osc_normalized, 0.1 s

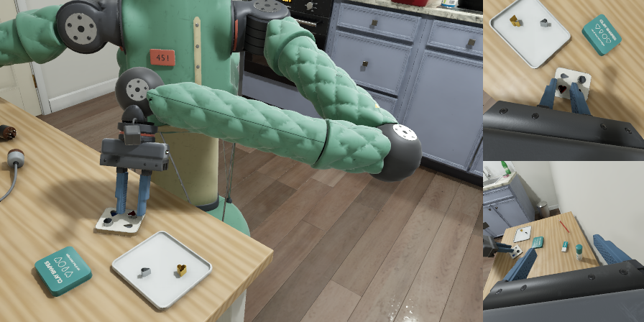R 674 -464 231, 72 55 -43, 62 -78 4, 110. L 632 -98 31, 49 -12 -87, -24 -97 0, 27. Camera 1203 -3 499, -83 15 -54, 14 99 5

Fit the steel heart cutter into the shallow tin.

[0.000, 0.000, 0.000, 0.000, 0.000, 0.000, -1.00, -0.013, 0.009, 0.096, 0.000, 0.000, 0.000, 0.52]
